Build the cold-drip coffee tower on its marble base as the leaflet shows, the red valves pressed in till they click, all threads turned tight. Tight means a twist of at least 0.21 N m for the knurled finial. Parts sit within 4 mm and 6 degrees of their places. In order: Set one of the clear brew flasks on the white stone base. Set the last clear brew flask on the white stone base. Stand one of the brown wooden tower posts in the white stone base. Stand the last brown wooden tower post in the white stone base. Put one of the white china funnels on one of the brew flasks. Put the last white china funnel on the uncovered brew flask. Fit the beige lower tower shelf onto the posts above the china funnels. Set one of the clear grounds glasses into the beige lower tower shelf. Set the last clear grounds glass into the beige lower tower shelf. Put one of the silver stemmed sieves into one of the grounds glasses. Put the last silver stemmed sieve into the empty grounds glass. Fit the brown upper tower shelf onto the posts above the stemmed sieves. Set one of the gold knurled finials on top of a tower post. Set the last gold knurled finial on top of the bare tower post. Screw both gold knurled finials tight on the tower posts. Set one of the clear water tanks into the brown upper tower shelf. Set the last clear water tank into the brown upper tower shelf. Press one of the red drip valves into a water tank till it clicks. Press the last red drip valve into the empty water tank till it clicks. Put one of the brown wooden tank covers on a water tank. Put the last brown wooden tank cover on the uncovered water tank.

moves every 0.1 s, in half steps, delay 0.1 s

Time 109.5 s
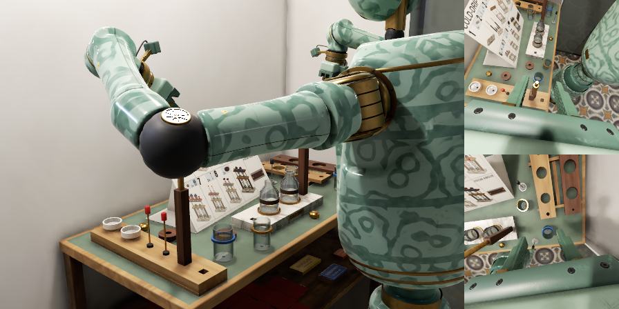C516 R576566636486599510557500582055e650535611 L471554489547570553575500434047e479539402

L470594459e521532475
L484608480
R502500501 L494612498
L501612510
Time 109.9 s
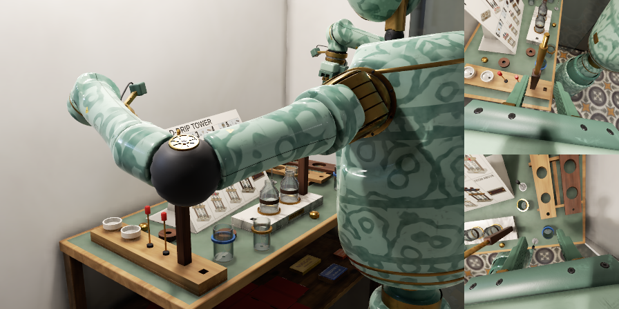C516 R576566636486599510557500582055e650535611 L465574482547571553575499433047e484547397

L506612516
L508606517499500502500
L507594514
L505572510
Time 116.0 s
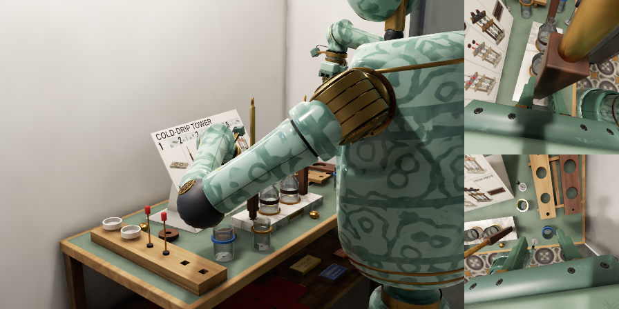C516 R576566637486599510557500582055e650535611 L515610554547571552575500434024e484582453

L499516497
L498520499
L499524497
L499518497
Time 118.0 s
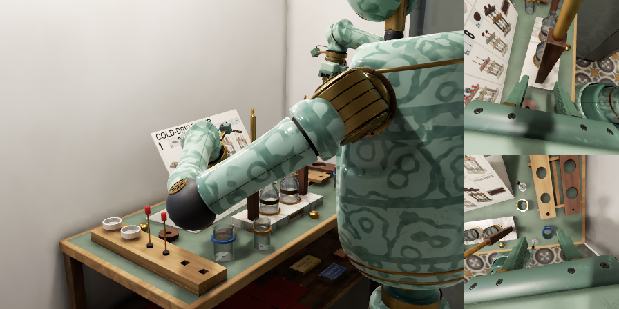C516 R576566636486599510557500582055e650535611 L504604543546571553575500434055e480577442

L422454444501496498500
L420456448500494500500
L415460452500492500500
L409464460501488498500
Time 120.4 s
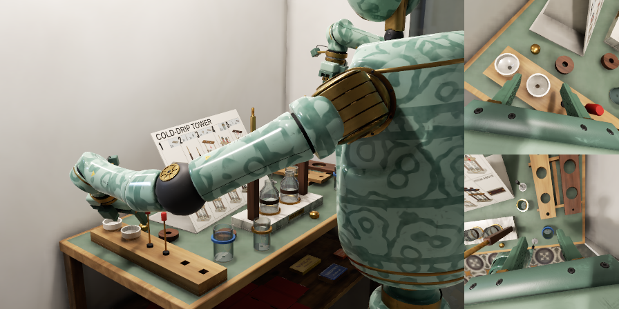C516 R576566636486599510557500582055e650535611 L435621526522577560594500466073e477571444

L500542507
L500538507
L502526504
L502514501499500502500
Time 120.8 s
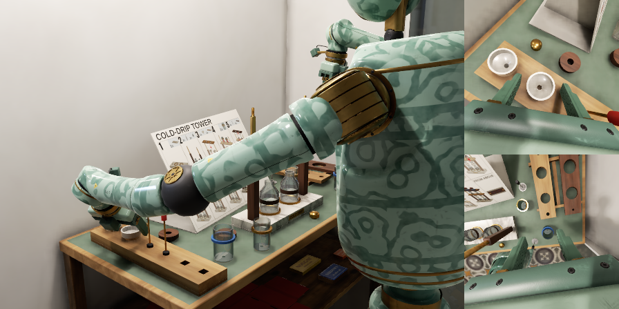C516 R576566637486599510557500582055e650535611 L435629528522576561594500466073e478574449

L502508501
hold
L500500500
L500500500500500500460
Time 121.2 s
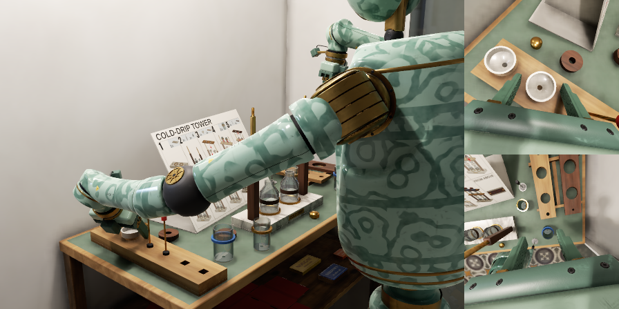C516 R576566636486599510557500582055e650535611 L435631528522577560594500465073e479574450

L500500500500500500460
L500498500500500500460
L501498498500500500490
L501498498500500500490
L501498498500500500490
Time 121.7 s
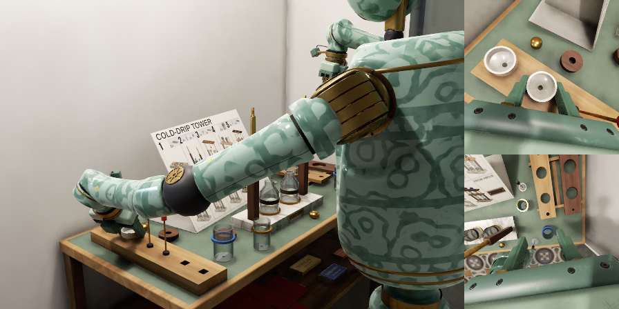C516 R576566636486599510557500582055e650535611 L435631528522577560594500465049e479574450

L500498500
hold
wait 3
L501488498
L501476498
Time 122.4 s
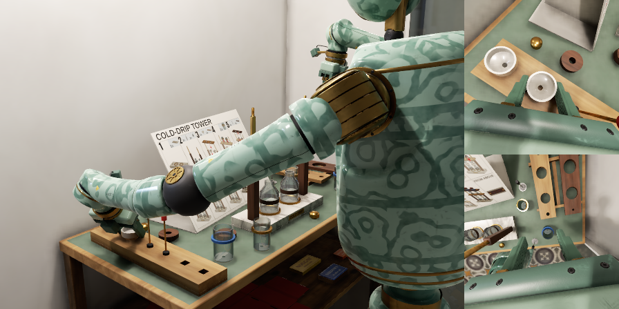C516 R576566636486599510557500582055e650535611 L435631528522577560594500465049e479574450

L500462500
L500452500
L501434496e487474472
L506418494500498500500e484468463
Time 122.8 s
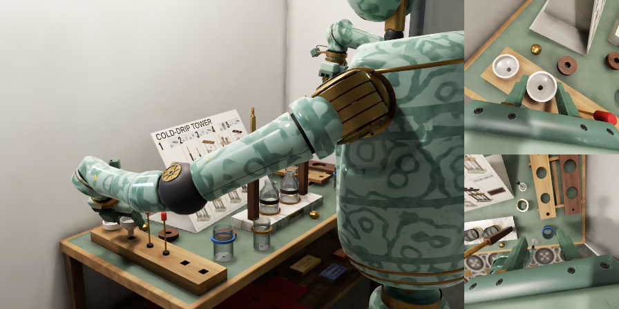C516 R576566637486599510557500582055e650535611 L435622528522577560594501466049e477572447

L520406494497498501500
L543404497496498499500
L564414501493498500500
L584430502490496501500
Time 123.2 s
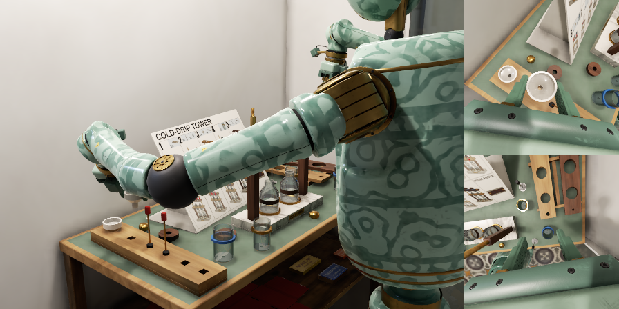C516 R576566636486599510557500582055e650535611 L441603527519579558595501468049e474565438

L598450507489496502500
L606466509489496502500
L611482510487494501500
L611490510487494501500
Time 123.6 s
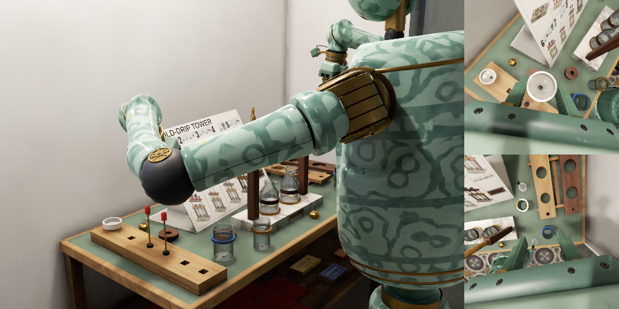C516 R576566636486599510557500582055e650535611 L461594528514584552596501472049e473561431

L612496511487494501500
L613496514487496501500
L612498515487496501500
L613498517488494500500
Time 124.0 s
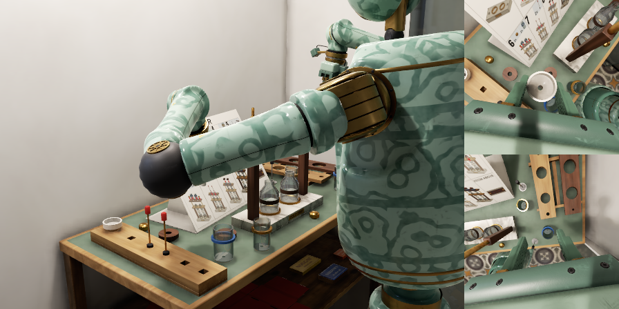C516 R576566636486599510557500582055e650535611 L484593530510589545597501476049e472558433

L613498521490494501500
L609498523492494502500
L607498529493494500500
L605498537496494499500
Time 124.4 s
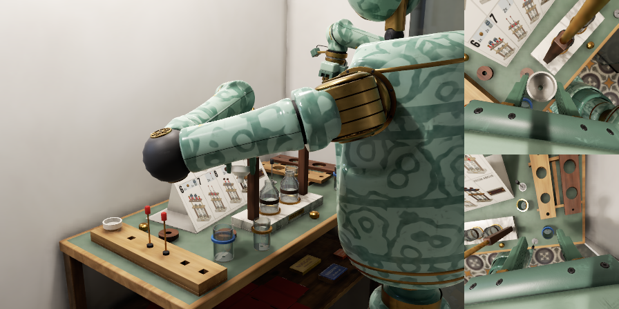C516 R576566636486599510557500582055e650535611 L507593535507592539598501481049e471556447

L602500545498494499500
L598500554501494498500
L591500566506494499500
L577500579511494498500
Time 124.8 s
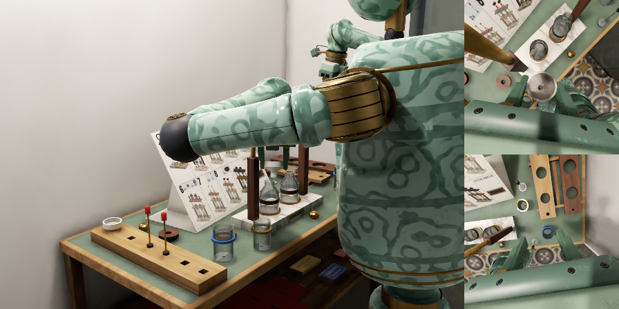C516 R576566636486599510557500582055e650535611 L528593545505592538599500486049e475554469

L561500593518494498500e550530573
L547502604524496496500
L532506612528496497500
L521512611528496497500
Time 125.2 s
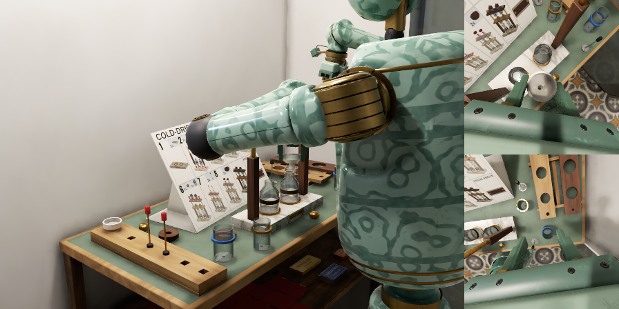C516 R576566636486599510557500582055e650535611 L541594565505587549599500489049e486558486

L512520599525498498500
L505528580520498499500
L499528552514498500500
L495522526
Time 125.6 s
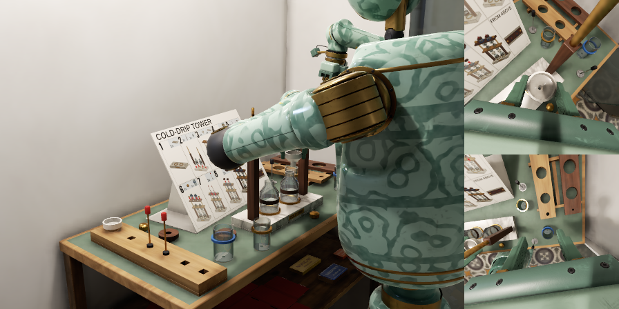C516 R576566637486599510557500582055e650535611 L544598585505578562600500492049e496566493

L496512509
L496504502
hold
hold
hold
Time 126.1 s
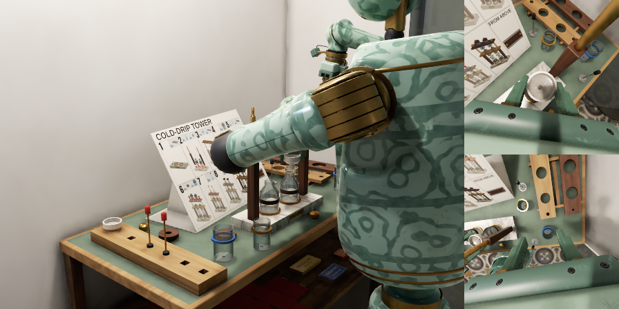C516 R576566637486599510557500582055e650535611 L543601587505577564600500492049e498568494

hold
L498498499
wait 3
L498502499
L496506499
L496516499
L496526499
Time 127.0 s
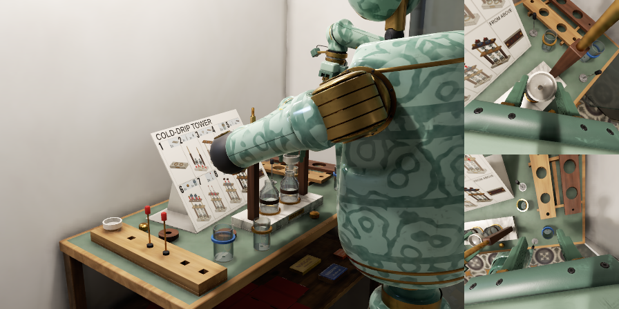C516 R576566637486599510557500582055e650535611 L543601587505577564600500492049e498569493

L498528499
L500522500
L501514498
L501508498
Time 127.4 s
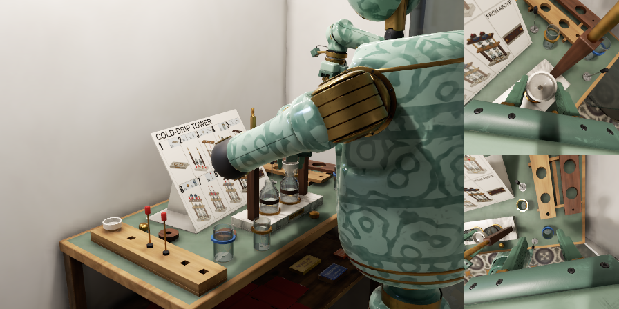C516 R576566637486599510557500582055e650535611 L542607587505577564600500492049e499571492

L499504497
hold
L500502500
hold
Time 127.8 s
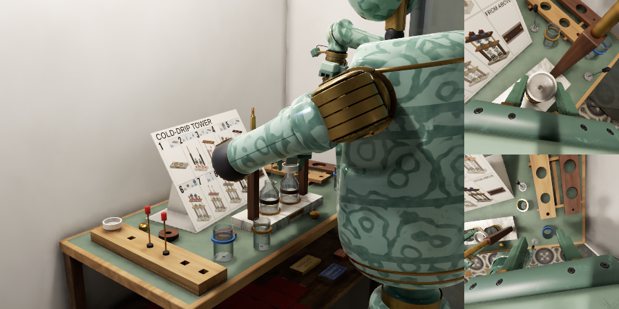C516 R576566636486598510557500582055e650535611 L542608587505577564600500492049e499572492

L500502500500500500522
hold
hold
hold
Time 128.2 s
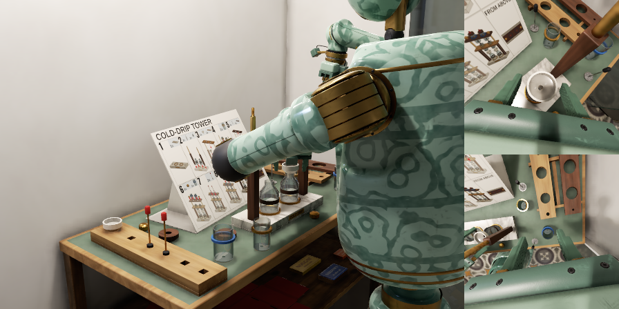C516 R576566637486599510557500582055e650535611 L542608587505577564600500492071e499572492

R501498498500500500530 L501496498
R497498501500496500500 L501488498
R495500504500492500500 L500474500
R491510511499484497500 L500450500
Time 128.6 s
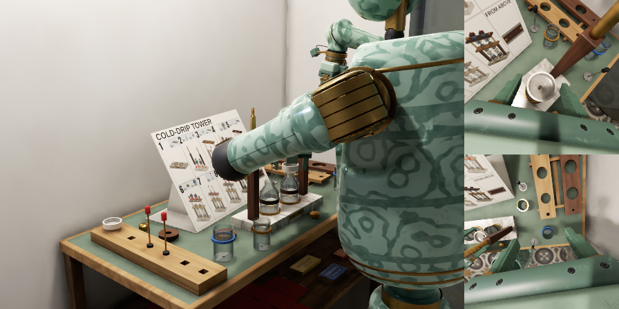C516 R576566637486599509556500583085e650535612 L542607587505577564600500492071e499572492

R487522513499476497500 L497428501
R482534517499468497500 L488410500498498499500
R480542520498464496500 L477400495498494499500
R479548522498462496500 L458402487498490499500
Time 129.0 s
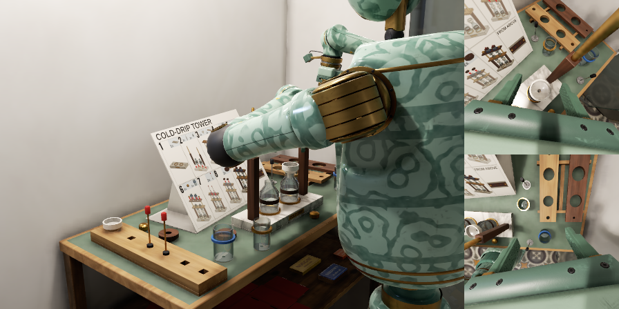C516 R573572640486599506539500592085e647537613 L540591587505577564600500493071e496565494

R479550522501464496500 L439414480497486501500
R479548522501464496500 L421434470497482501500
R479548522501462496500 L407452463497478501500
R479550522501462496500 L397468460496476499500
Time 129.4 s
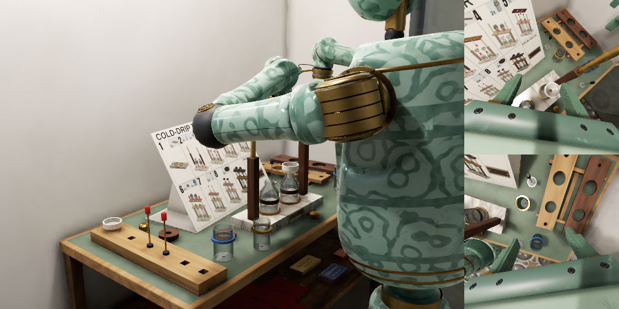C516 R568582645489599501513501599085e640542615 L527575582498578563600500504071e489554492

R479550522502462497500 L393480459496474499500
R479550522502462497500 L394490457496472499500
R480550523502462497500 L392496456496470499500
R480550523502464497500 L392502456496470499500
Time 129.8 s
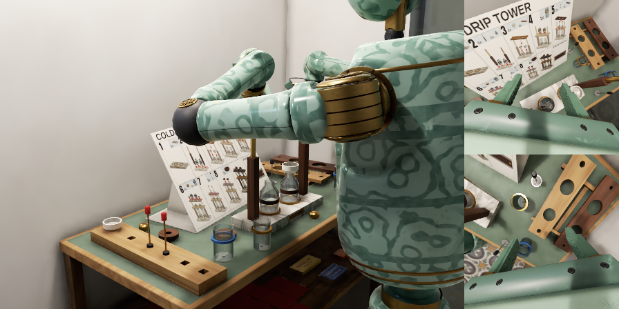C516 R564593650492600498484500599085e632548616 L505571574486580559597500523071e480549481

R480550523502464497500 L394508455496468499500
R478548524502462497500 L395512456496466499500
R479548525503462495500 L395516456497466498500
R479550525505462496500 L395522456497466498500
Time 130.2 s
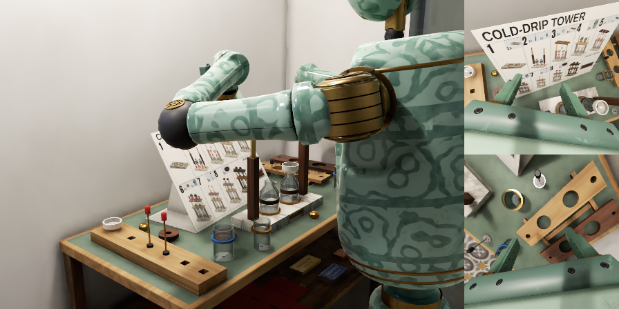C516 R559604655495600497458501591085e623554616 L482573565474581552589500545071e475548471

R479552525504464498500 L396526454496464499500
R479552525504464498500 L401530454494462498500
R479552525504464498500 L401532454495462497500
R481550521505466496500 L402534456497462498500
